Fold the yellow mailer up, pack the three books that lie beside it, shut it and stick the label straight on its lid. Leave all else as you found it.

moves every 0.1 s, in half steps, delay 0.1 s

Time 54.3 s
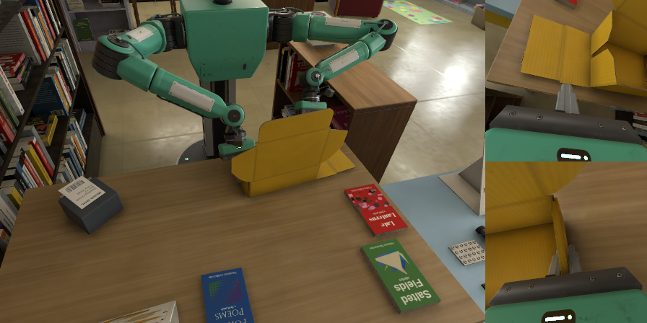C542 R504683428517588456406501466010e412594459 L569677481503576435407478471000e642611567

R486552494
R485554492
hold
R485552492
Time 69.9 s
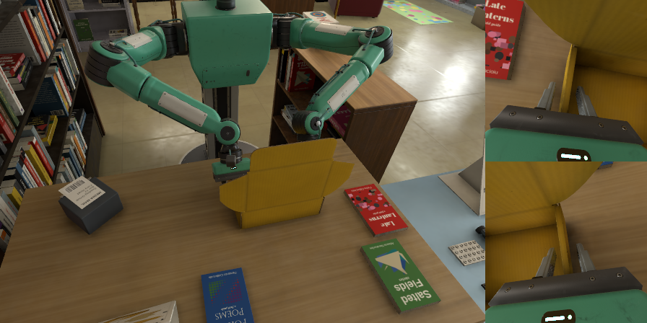C542 R500678399513587452403500474040e411592450 L558678412513587452403500475040e611596502

R489498532 L489498532e505492506 B515500500
R489498532 L489498532e505492506 B516501500
R487498533 L489498532e504496505 B516501500
R490498534 L489500532e504498505 B517501500
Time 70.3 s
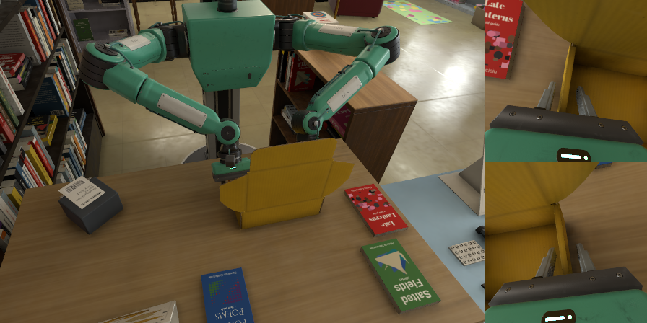C542 R500678399513587452403500474040e410591444 L558678412513587452403500475040e614594498

R488500535 L489500532e504498505 B517501500
R487500533 L488498535 B517501499
R488498535 L488498535 B517501500
R488498535 L488498535 B517501500
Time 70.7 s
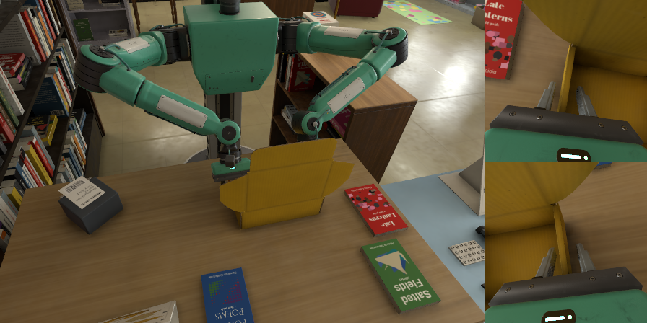C542 R500678399513587452403500474040e409590436 L558678412513587452403500475040e619593491

R488498535 L490498534 B517501500
R488500535 L488500535 B517501500
R490500534 L488498535e502496504 B517501500
R489498532 L489498532e504494505 B517501500
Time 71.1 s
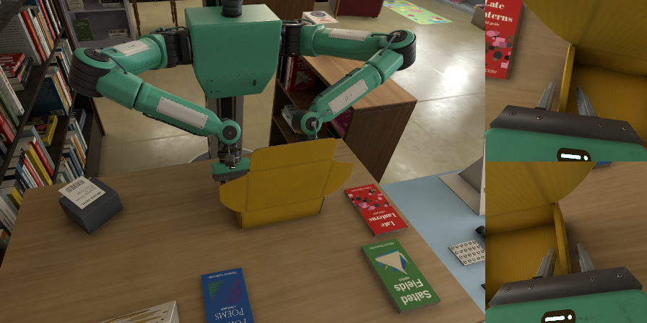C542 R500678399513587452403500475040e409590430 L558678412513587452403500475040e623592485

R489498532 L489498532e504500503 B516501500
R489498532 L489498532e504500503 B515501500
R489498532 L489498532e501498502 B515501500
R490498529 L490498529e500500500 B515501500
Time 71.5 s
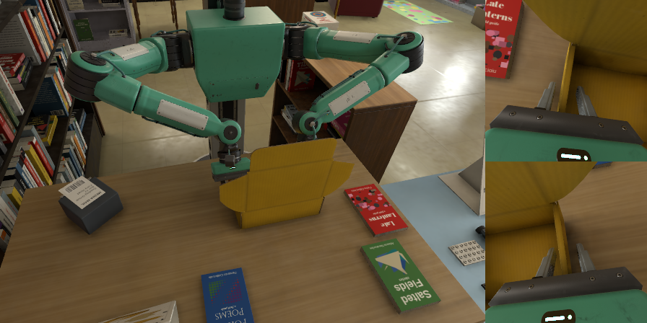C542 R500678399513587452403500475040e409590426 L558678412513587452403500475040e625592481

R491500527 L491500527e503500501 B514501500
R492500526 L492500524e500500500 B513501500
R492498526 L492498524 B512500500
R492498524 L492498524 B511500500
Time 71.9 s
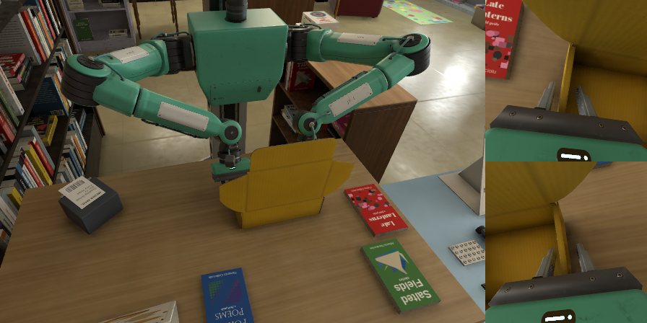C542 R500678399513587452403500474040e410589420 L558678412513587452403500475040e627591476

R491498522 L491498522 B511501500
R492498520e501494502 L493498521 B510501499
R495498518 L495498518 B509500500
R494498516 L494498516 B507500500
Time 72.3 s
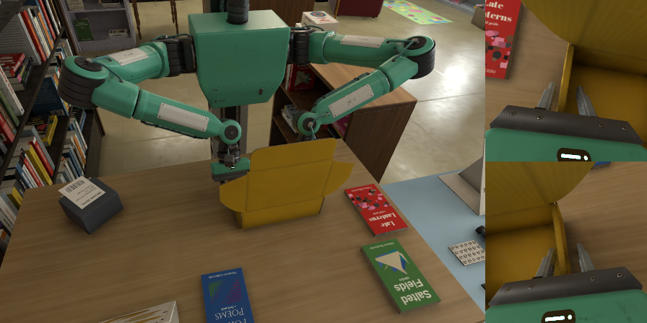C542 R499678399513587452403500475040e410589416 L557678412513587452403500475040e629592471

R494498514 L494498514 B506501500
R495498513 L495498513 B505501500
R498498510 L498498510 B505500500
R499500507 L499500507
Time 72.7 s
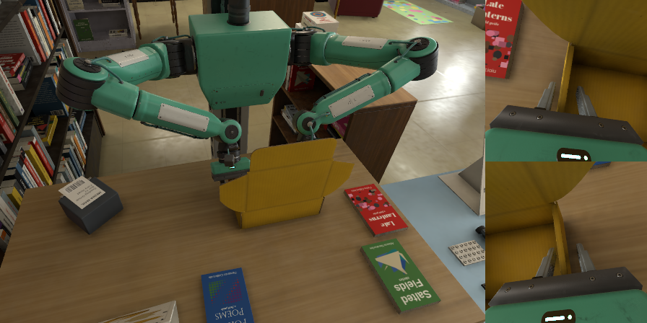C542 R500678399513587452403500475040e410588414 L557678412513587452403500475040e630592468

B502500500
hold
hold
hold
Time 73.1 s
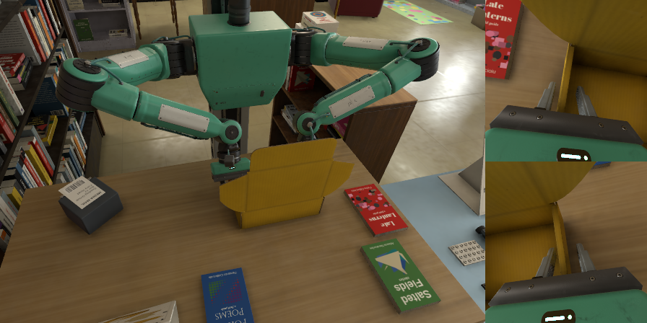C542 R500678399513587452403500475040e411588413 L557678412513587452403500475040e630592468

R499498503
hold
L499498503
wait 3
R499468503500500500504 L499468503500500500504
R499436503 L499436503
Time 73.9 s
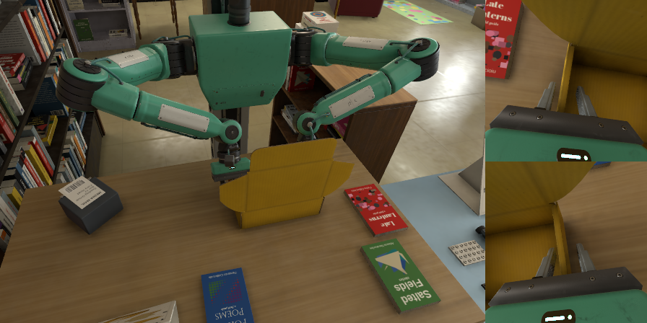C542 R499678399513587452403500475040e411588413 L557678412513587452403500475040e630592468

R499416503 L499416503e504452522
R502418504502502499500 L505418502500502500505e508450530
R511444508512508501500 L527444500508514498500e524472542
R519474517521514503500 L548474499513526496503e538494551
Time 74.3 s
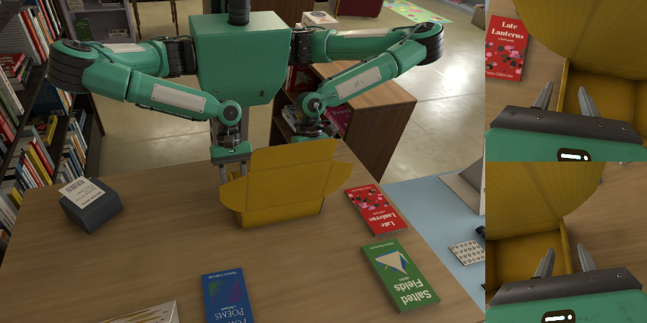C542 R500661400513587453403501476044e407580417 L558661413512587452403500477049e632582473

R526488521527516505500 L562488499516532497500
R526488523528516502500 L563488501518534496504
R523488525528518502500 L559486503517534494500
R523488525528518502500 L557486504517534494503
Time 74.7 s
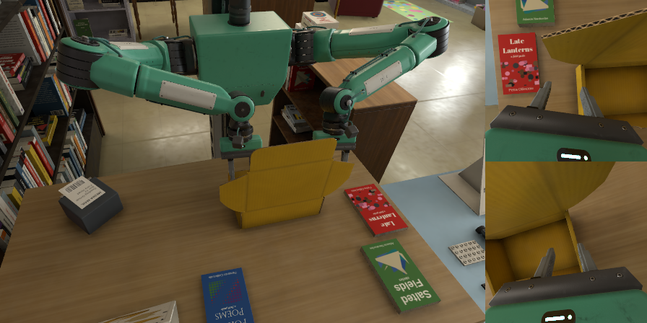C542 R505658404506595470401502488044e413577416 L571658412504592462400505501056e640582485

R525488524528516502500 L559486503518534496500
R525488524528516502497e531502492 L563490501518534496512e517506530
R523486525528516502497 L557504495517534494500
R522486523526516503500 L551516486517534494513
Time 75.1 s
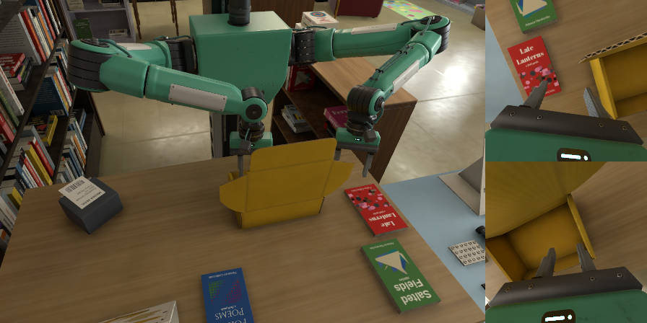C542 R511656409501600490400502501041e419577414 L585656412499596474404506527071e646584494

R513492514517510503500 L549528481517534494500
L550530478517532494513
L550530480517532494500
L549530481517534494513
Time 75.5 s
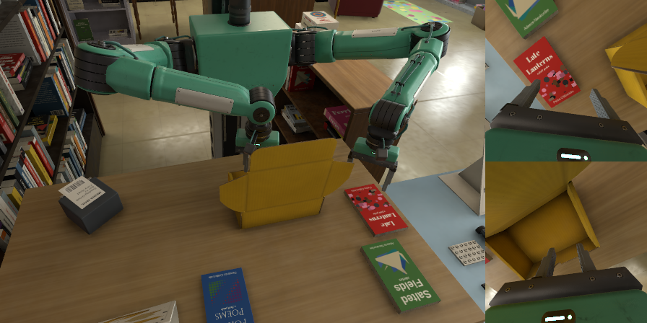C542 R513654411499600500400499507041e423578413 L596663407498599487414505551097e647588492

L549530481517534494500
L546528480515530495500e484512466
L527516487510518497500
L510504497
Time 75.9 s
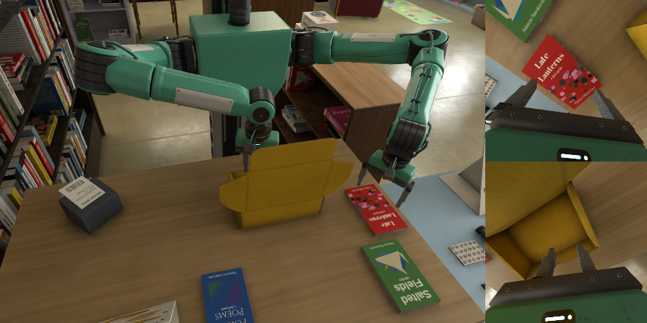C542 R513655411499600500400499507041e423578413 L606669403500600500428500569110e644592486

hold
hold
hold
hold
R496500500 L496496500
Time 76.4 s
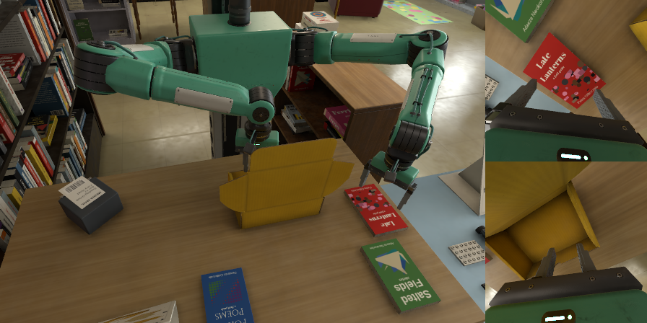C542 R513654411500600500400500507041e423578413 L607670403500600500429500570110e644592486

R496500500 L496496500
L496496500
hold
R498498501
